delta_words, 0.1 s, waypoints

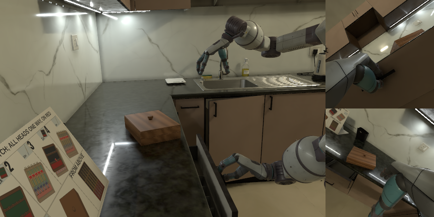R 259 218 1425, 0 100 0, -100 0 -4, 119, tips 21 -14 152, 30 130 154, 6 130 154. L 207 572 976, -86 50 -4, 50 86 2, 0, tips 22 -51 152, 33 -68 154, 8 -65 153. Base. Camera 1284, -1 28 96, 100 4 0

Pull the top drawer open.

R down 1 tipaway 0i500500500m500500500 L right 100 tipaway 0t503475489i498511496m500508495 B500500500
